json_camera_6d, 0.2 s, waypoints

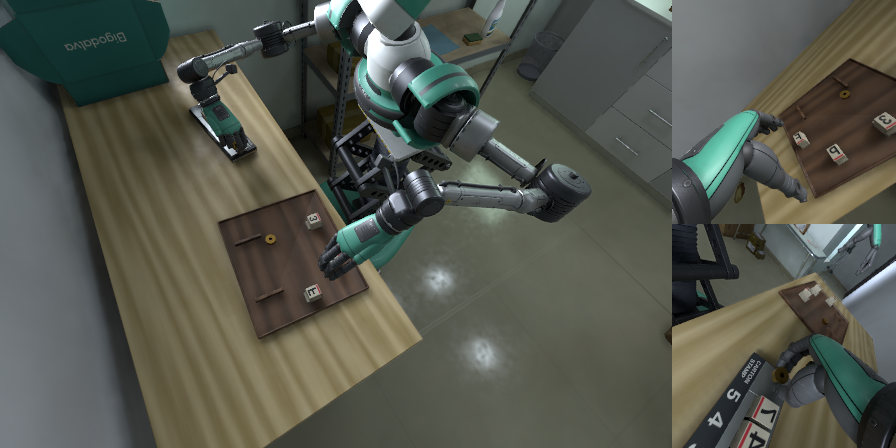R -305 -243 961, -9 50 86, 71 64 -30, 21, tips 14 29 124, 23 65 125, 6 65 124, -10 40 64, -21 39 58. L 27 63 674, -9 49 87, 91 -30 27, 96, tips 15 12 123, 21 -106 124, 4 -106 125, -13 -107 122, -28 -104 102. Base. Camera 786, 9 -49 -86
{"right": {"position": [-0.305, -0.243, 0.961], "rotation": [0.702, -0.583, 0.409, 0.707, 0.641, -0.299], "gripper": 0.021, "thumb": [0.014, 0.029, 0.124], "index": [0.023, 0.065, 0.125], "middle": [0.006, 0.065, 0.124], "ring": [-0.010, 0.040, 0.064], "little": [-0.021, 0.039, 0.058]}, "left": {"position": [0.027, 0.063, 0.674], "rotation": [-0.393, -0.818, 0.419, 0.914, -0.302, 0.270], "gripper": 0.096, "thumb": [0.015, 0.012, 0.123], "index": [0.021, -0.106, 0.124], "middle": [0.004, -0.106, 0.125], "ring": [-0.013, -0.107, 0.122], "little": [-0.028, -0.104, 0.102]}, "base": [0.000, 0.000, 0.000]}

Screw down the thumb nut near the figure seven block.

{"right": {"position": [-0.304, -0.243, 0.961], "rotation": [0.986, 0.170, -0.003, -0.148, 0.852, -0.502], "gripper": 0.006, "thumb": [0.017, 0.044, 0.120], "index": [0.022, 0.058, 0.123], "middle": [0.006, 0.059, 0.122], "ring": [-0.010, 0.040, 0.062], "little": [-0.020, 0.039, 0.055]}, "left": {"position": [0.027, 0.063, 0.674], "rotation": [-0.403, -0.813, 0.421, 0.911, -0.310, 0.274], "gripper": 0.096, "thumb": [0.015, 0.012, 0.123], "index": [0.021, -0.106, 0.124], "middle": [0.004, -0.106, 0.125], "ring": [-0.013, -0.107, 0.122], "little": [-0.028, -0.104, 0.102]}, "base": [0.000, 0.000, 0.000]}
